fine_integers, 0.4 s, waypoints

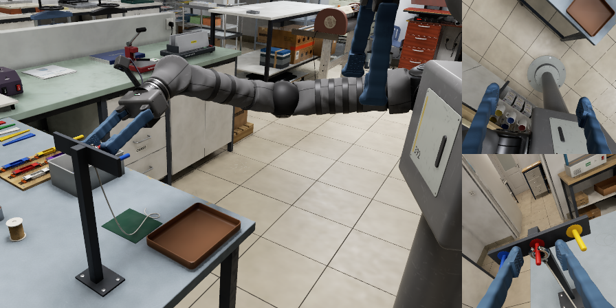R 737 117 301, 35 87 -34, 86 -44 -25, 53. L 293 174 477, 0 0 -100, 5 -100 0, 124. Camera 414 756 631, 10 -89 -44, -99 -13 4
73688,11712,30061,-18717,-9341,-10905,5343,29261,17353,47739,31390,725,-9,12400

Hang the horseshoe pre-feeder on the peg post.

71643,7001,31987,-18719,-9350,-10905,5343,29250,17350,47741,31391,718,-14,12400
